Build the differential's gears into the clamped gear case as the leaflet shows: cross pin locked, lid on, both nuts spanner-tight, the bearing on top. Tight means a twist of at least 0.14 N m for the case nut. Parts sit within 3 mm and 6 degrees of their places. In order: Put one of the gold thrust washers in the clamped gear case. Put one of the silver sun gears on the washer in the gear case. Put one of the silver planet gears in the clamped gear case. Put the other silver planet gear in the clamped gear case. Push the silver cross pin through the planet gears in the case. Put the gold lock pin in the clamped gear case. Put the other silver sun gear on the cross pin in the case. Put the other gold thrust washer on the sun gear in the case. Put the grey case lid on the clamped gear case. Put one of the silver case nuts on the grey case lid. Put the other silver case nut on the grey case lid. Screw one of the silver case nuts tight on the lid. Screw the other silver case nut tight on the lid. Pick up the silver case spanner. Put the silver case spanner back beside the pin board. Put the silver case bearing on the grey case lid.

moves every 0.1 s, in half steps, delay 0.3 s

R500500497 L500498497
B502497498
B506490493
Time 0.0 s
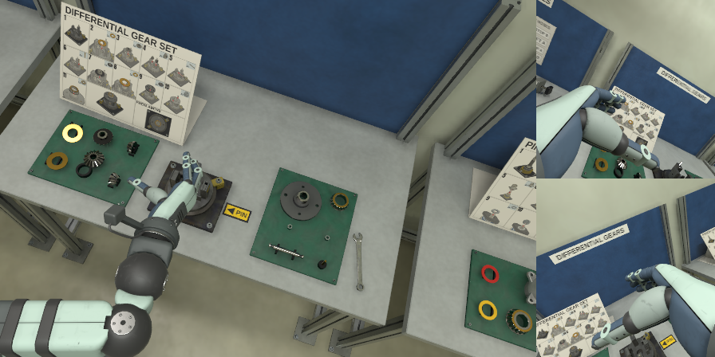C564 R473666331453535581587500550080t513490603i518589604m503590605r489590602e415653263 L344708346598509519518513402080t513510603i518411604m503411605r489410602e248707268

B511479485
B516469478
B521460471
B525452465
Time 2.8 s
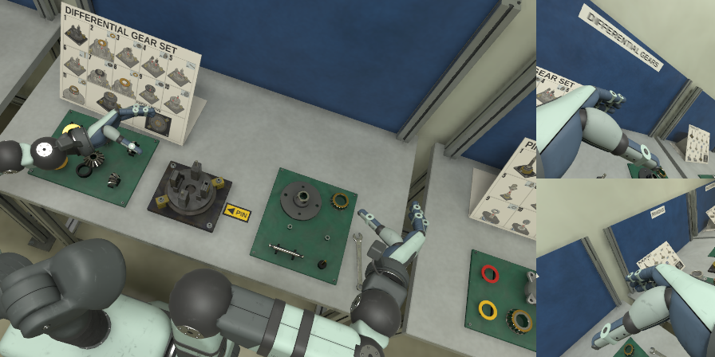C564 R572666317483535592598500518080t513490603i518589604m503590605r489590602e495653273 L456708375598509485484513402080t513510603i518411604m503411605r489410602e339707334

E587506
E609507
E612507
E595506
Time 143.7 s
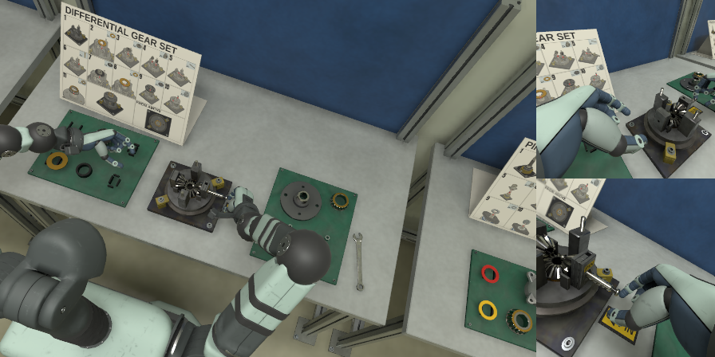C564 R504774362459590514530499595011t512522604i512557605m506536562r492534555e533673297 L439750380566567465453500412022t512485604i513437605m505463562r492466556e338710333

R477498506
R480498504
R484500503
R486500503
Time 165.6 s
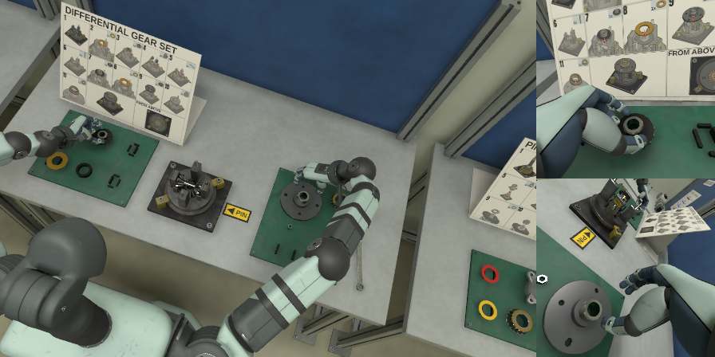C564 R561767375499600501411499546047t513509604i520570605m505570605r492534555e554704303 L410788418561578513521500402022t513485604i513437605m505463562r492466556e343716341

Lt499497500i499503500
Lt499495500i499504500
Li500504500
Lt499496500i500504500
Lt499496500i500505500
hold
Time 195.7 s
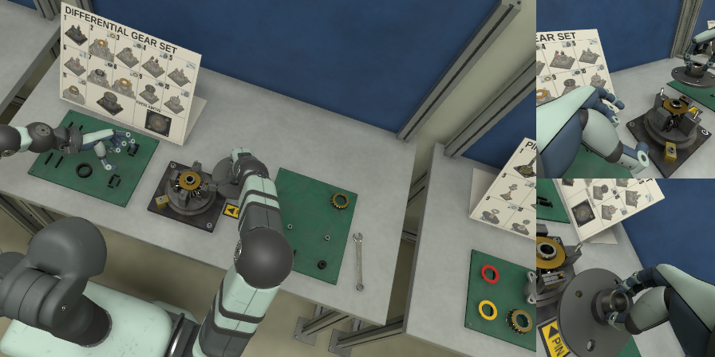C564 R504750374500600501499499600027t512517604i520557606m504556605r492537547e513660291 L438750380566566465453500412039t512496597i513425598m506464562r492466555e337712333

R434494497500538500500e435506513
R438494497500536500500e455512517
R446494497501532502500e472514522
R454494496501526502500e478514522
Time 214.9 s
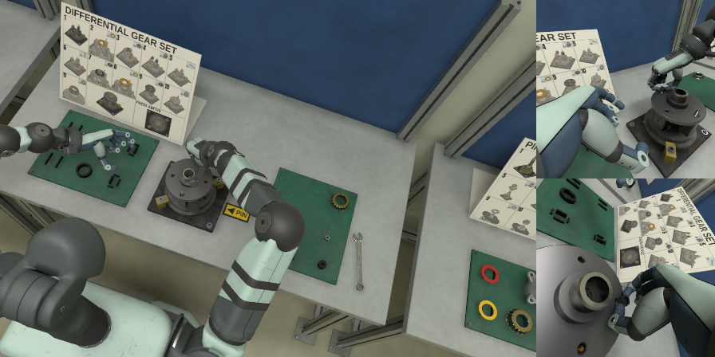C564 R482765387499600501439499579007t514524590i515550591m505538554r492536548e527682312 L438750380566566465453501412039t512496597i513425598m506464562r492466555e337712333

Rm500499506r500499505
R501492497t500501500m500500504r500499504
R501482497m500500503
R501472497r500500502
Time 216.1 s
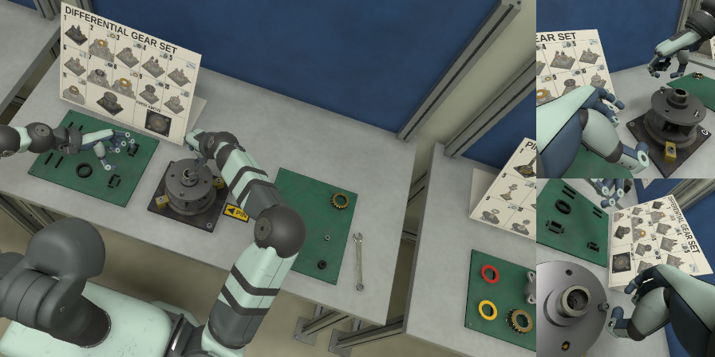C564 R482754386499600501439499579014t514520590i514558591m505536562r492534555e526677308 L438750380566566465453501412039t512496597i513425598m506464562r492466555e337712333

R522498489500494500500
R547498478500490500500
R573498467500484500500
R590498460500480500500
R597502457500478500500
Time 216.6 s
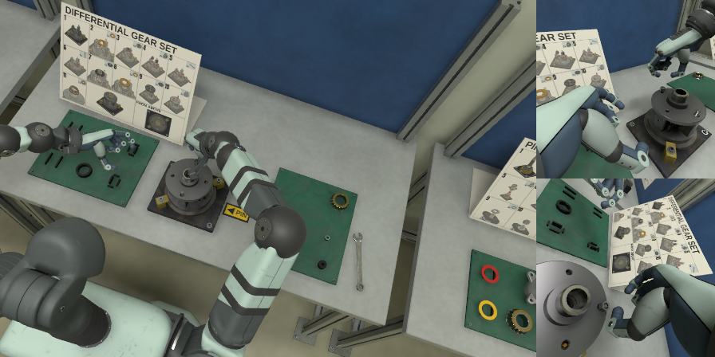C564 R486754385500600501436499577014t514520590i514558591m505536562r492534555e529677306 L438750380566566465453500412039t512496597i513425598m506464562r492466555e337712333

R599510455500476500500
R597518455500476500500
R596526458500478500500
R596530458500478500500e543530477
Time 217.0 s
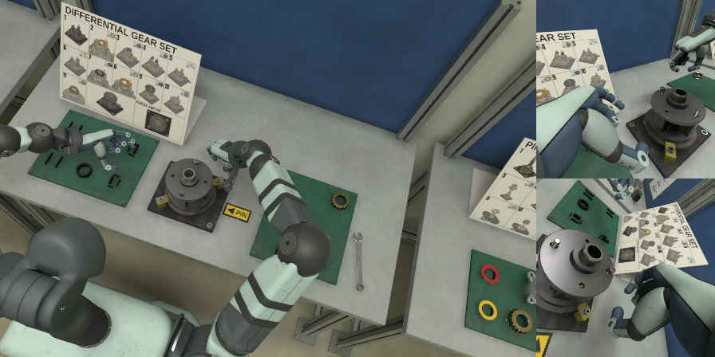C564 R504754378500600501426499568014t514520590i514558591m505536562r492534555e541678297 L438750380566567465453501412039t512496597i513425598m506464562r492466555e337712333

R596534458500478500500
R594534458498478501500
R596532458500478500500
R596532458500478500500
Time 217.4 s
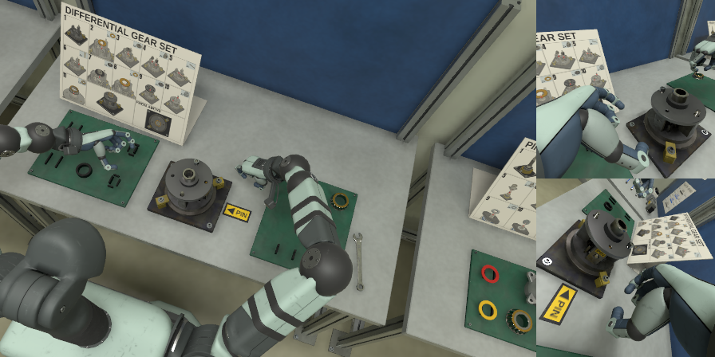C564 R527761368500600501415499553014t514520590i514558591m505536562r492534555e550683291 L438750380566566465453500412039t512496597i513425598m506464562r492466555e337713333

R592532459500478500500
R592532459499478498500
R594532458499478498500
R594532458500480500500
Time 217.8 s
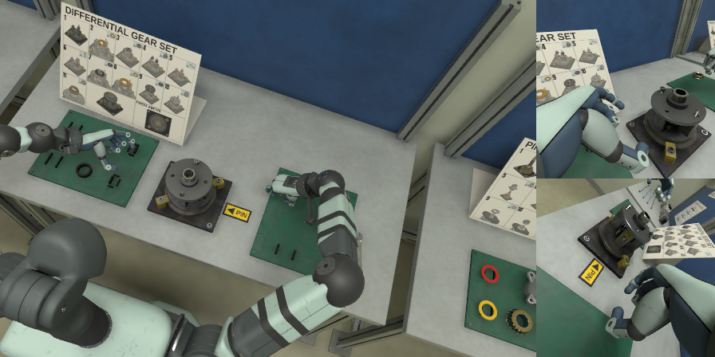C564 R547768360499600501408499538014t514520590i514558591m505536562r492534555e555689289 L438750380566567465453501412039t512496597i513425598m506464562r492466555e337713333

R592534459500480500500
R584544462500480500500
R573554467499482498500
R551556477499488498500
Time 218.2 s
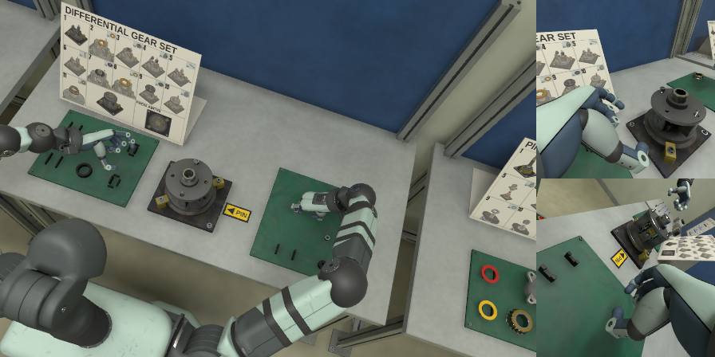C564 R565774353499600501403499525014t514520590i514558591m505536562r492534555e559698291 L438750380566567465453501412039t512496597i513425598m506464562r492466555e337713333

R528548484500494500500
R510528492500496500500
hold
R497498499
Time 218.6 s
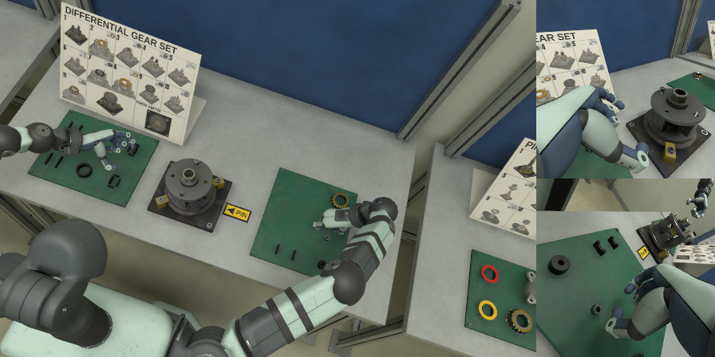C564 R579787347499600501401499513014t514520590i514558591m505536562r492534555e562711294 L439750380566567465453500412039t512496597i513425598m506464562r492466555e337713333

hold
hold
hold
R497498499
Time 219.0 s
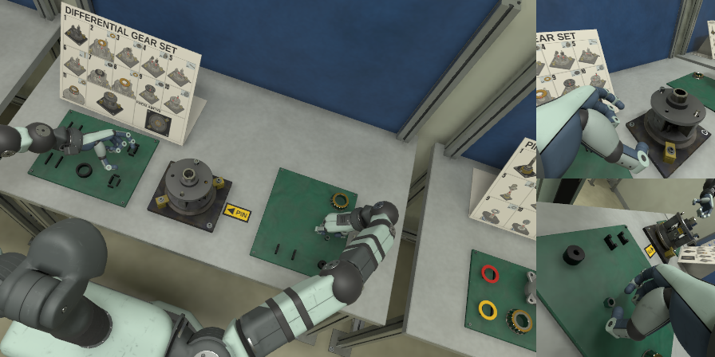C564 R580788347499600501401499512014t514520590i514558591m505536562r492534555e562713294 L438750380566567465453501412039t512496597i513425598m506464562r492466555e337713333

R496498499
hold
hold
hold
R499500496500508500500
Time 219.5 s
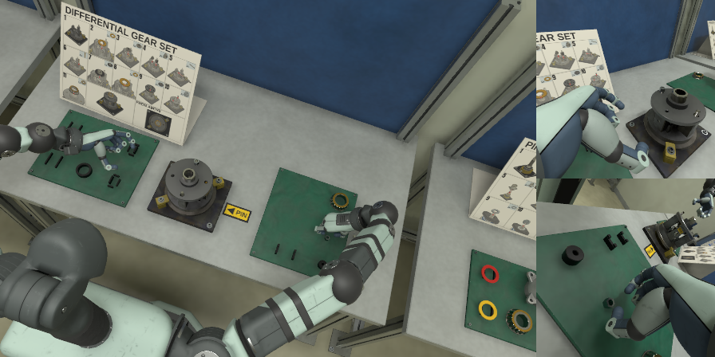C564 R579788347499600501401499512014t514520590i514558591m505536562r492534555e562713294 L438750380566567465453500412039t512496597i513425598m506464562r492466555e337713333

R499502496500516500500
R499502496500524500500
R499504496500530500500
R499506496500534500500
R499506496500534500500
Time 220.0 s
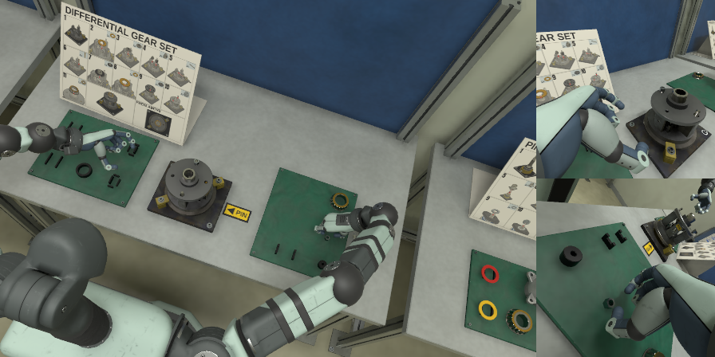C564 R579788347499600500403499523014t514520590i514558591m505536562r492534555e563711292 L438750380566567465453500412039t512496597i513425598m506464562r492466555e337713333

R499506496500532500500
R501508496502528499500
R499512496502520499500
R499514498500514500500
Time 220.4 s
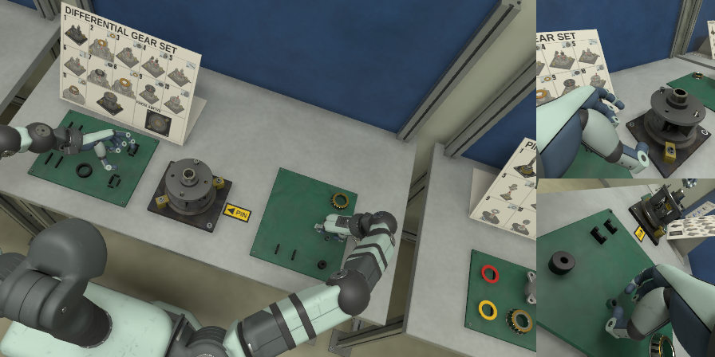C564 R580790347499600500411499546014t514520590i514558591m505536562r492534555e565708287 L438750380566567465453501412039t512496597i513425598m506464562r492466555e337713333

R499518498
R499520498
R497512499
hold
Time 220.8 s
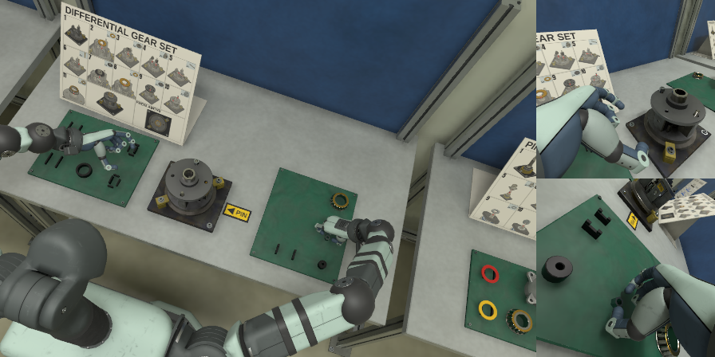C564 R580793346499600501417499556014t514520590i514558591m505536562r492534555e566709284 L438750380566567465453500412039t512496597i513425598m506464562r492466555e337713333

hold
Rt500503501i500497501
Rt500505501i500496501
Rt500505500
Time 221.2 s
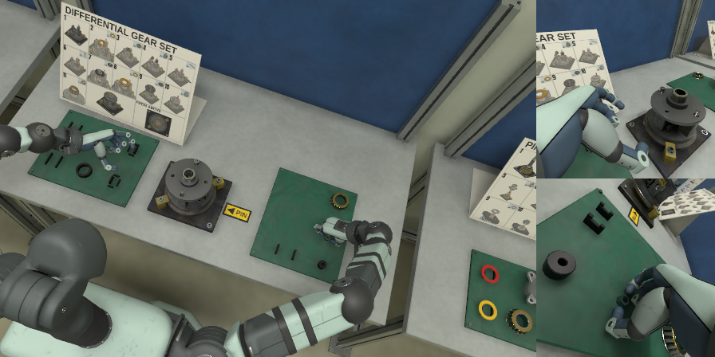C564 R580795347499600501417499555013t514521590i514557591m505536562r492534555e566710285 L438750380566567465453500412039t512496597i513425598m506464562r492466555e337713333

Ri500495500
Ri500495500
Rt500501500
Rt500502500i500496500
Rt500503500i500496500
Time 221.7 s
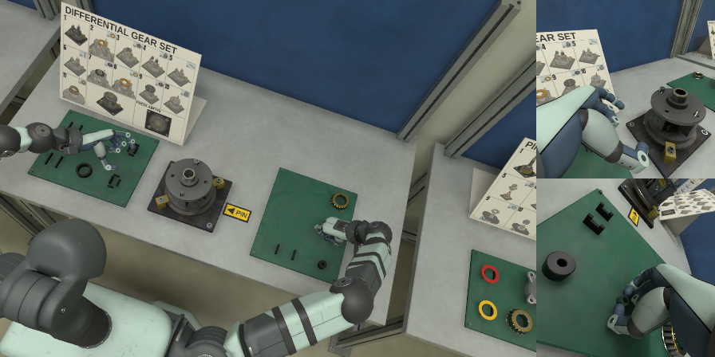C564 R580795347499600501417499555006t514525590i515553591m505536562r492534555e566710285 L438750380566567465453501412039t512496597i513425598m506464562r492466555e337713333

Rt500499500i500499500
Rt500501499i500498499m500500499r500500499
Rt501502498i501497498m500500497r500500497
Rt501504498
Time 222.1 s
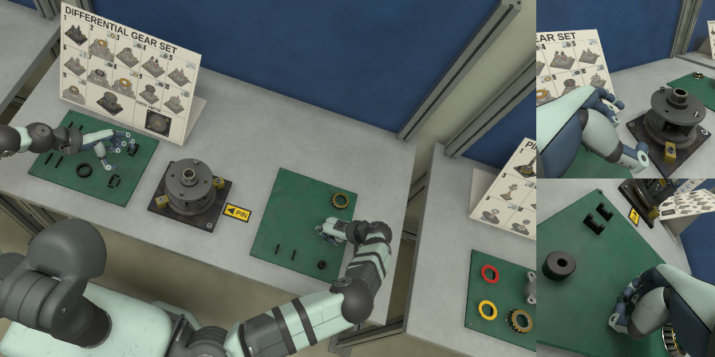C564 R580795347499600501417499555003t514527591i515549592m505536562r492534555e566710285 L438750380566567465453501412039t512496597i513425598m506464562r492466555e337713333

Ri501497499m500500497
Rm500500497r500500498
Rr500500498
Ri500497499m500500497r500500498
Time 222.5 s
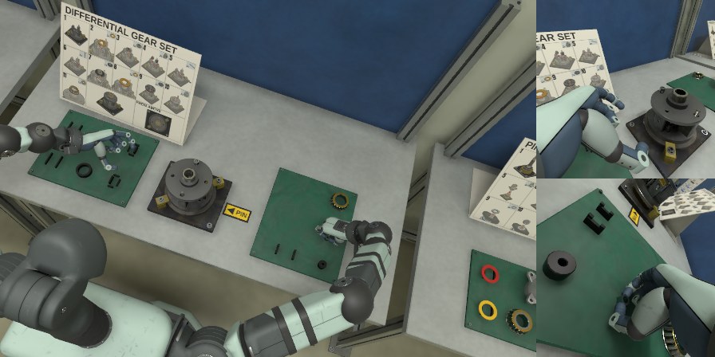C564 R580795347499600501417499555003t515527590i516549591m505536560r492534553e566710285 L438750380566567465453500412039t512496597i513425598m506464562r492466555e337713333

hold
Rm500500498r500501498
hold
R499496498
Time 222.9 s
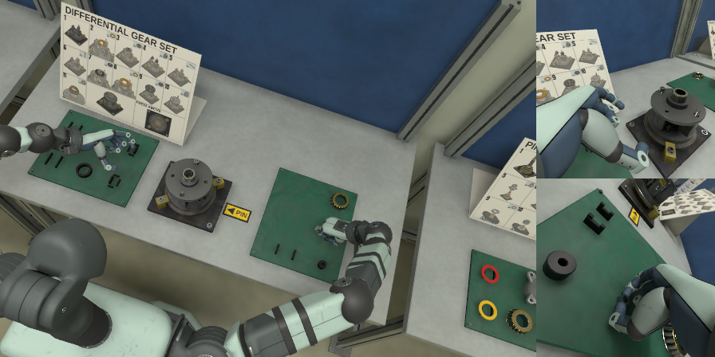C564 R580795346499600501417499555003t515527590i516549591m505537556r492534550e566710285 L438750380566567465453501412039t512496597i513425598m506464562r492466555e337713333

R499488498
R499482498
R497478499
R496470499
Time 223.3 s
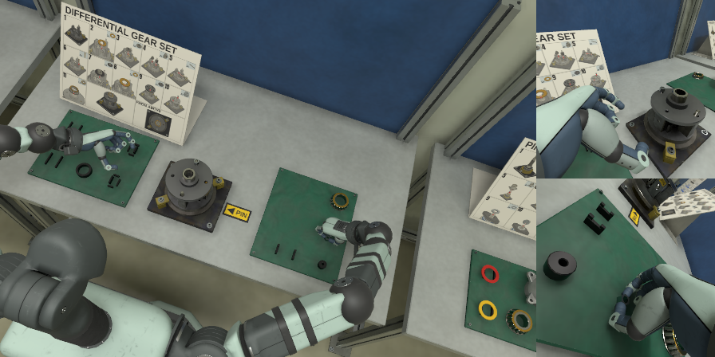C564 R580795346499600501417499555003t515527590i515549591m505537555r492535549e566709285 L438750380566567465453500412039t512496597i513425598m506464562r492466555e337713333

R491458499500498500500
R477442501500494500500
R458426506500490500500
R432430510500484500500e481446494
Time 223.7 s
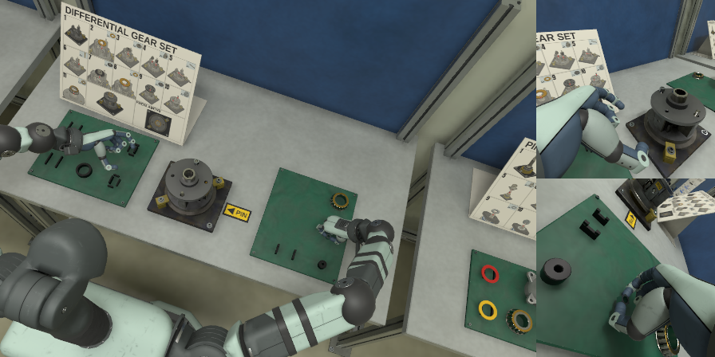C564 R579789346499600501417499555003t515527590i515549591m505537555r492535549e565705283 L438750380566567465453500412039t512496597i513425598m506464562r492466555e337713333

R408446514500476500500
R396464516500472500500
R392470517500472500500
R394472516500474500500
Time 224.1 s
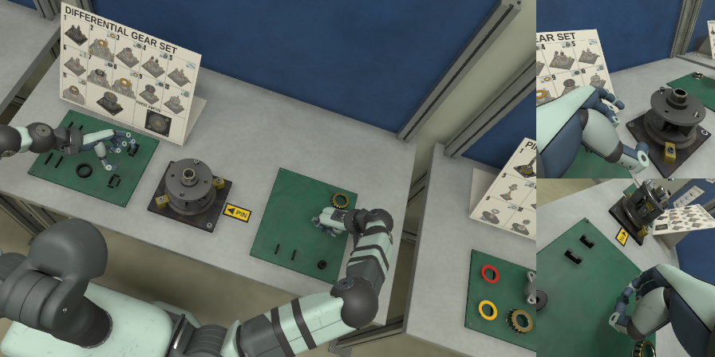C564 R566775348500600501411499545003t515527590i515549591m505537555r492535549e561694282 L438750379566567465453501412039t512496597i513425598m506464562r492466555e337712333

R392470517500472500500
R394470516500472500500
R391470515500472500500
R394472516500474500500
